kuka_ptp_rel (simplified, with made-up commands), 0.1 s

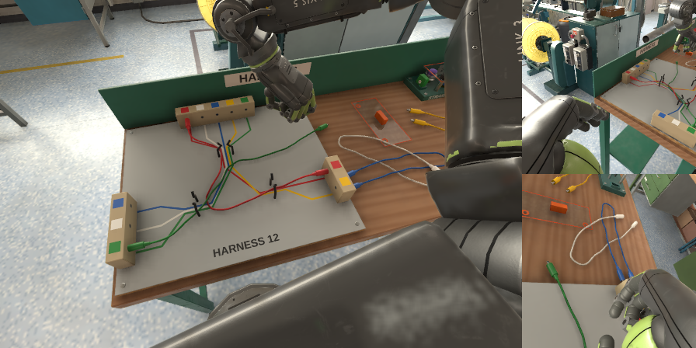R joints 117 32 -122 98 -68 104 9, 432 -233 122, 11 1 -99, -65 -75 -9, 10, tips 17 29 106, 17 65 108, 6 44 74, -10 40 66, -21 39 60. L joints -34 109 31 61 160 -96 -42, 394 458 258, -34 -51 -79, -77 64 -8, 96, tips 15 12 123, 21 -106 124, 4 -106 125, -13 -107 122, -28 -104 102. Torso joints 410. Base. Head -23 57. Camera 87 -24 487, 51 -21 -84, -39 -92 0

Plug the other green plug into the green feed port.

R: PTP_REL {A1 -1.53, A2 1.54, A3 -0.87, A4 -3.48, A5 1.02, A6 0.29, A7 0.73}
R: GRIP(10.3)
